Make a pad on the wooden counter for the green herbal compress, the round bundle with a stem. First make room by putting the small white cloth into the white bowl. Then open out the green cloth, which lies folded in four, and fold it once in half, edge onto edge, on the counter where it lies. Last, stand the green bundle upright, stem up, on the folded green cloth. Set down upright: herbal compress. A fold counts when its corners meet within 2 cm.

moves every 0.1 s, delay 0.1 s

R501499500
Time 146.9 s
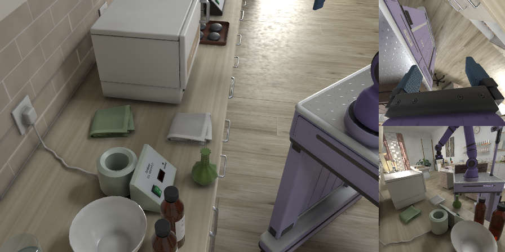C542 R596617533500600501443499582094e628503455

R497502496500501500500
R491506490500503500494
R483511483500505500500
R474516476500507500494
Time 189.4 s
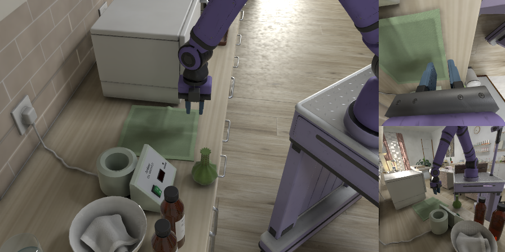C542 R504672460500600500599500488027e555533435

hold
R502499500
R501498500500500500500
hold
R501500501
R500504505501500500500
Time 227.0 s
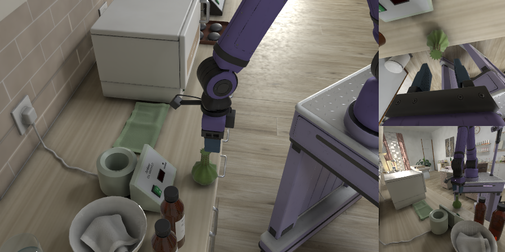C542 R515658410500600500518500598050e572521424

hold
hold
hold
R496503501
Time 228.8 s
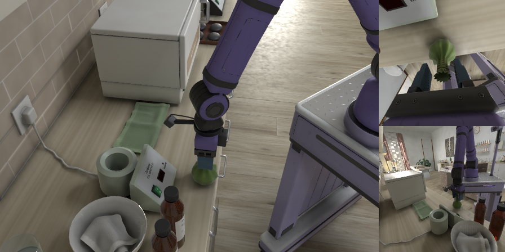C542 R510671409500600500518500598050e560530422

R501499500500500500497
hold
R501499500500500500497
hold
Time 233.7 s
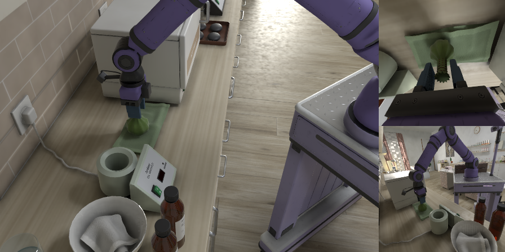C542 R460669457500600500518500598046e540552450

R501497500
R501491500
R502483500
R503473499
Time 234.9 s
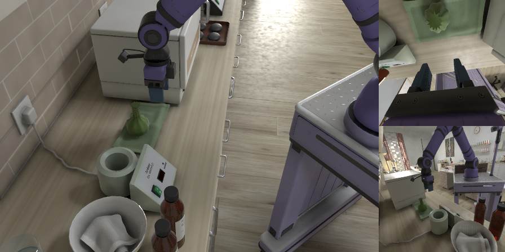C542 R480650453500600500518500598050e559530447

R540488494
R531490495
R521493497
R511496498
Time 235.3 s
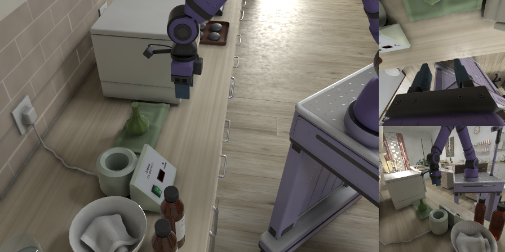C542 R497645450500600500518500598050e572521445

hold
R501499500
hold
hold
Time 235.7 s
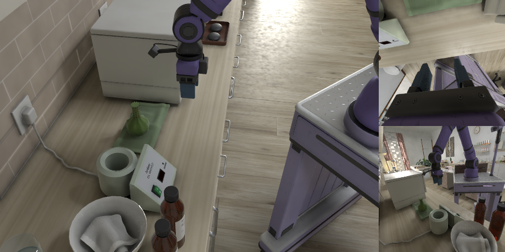C542 R499645450500600500518500598050e573519445

hold
hold
hold
hold
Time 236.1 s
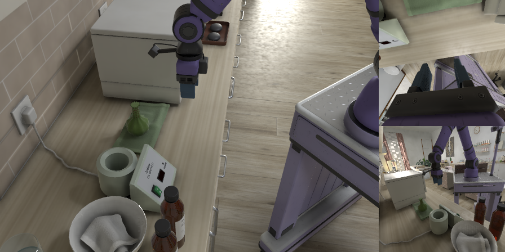C542 R499645450500600500518500598050e573520445

hold
hold
hold
hold
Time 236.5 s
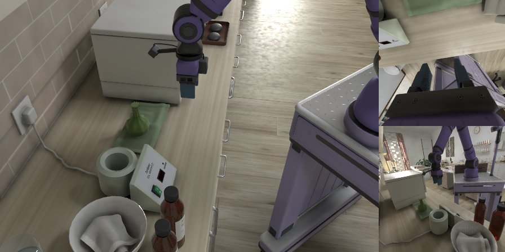C542 R499645450500600500518500598050e573520445

done
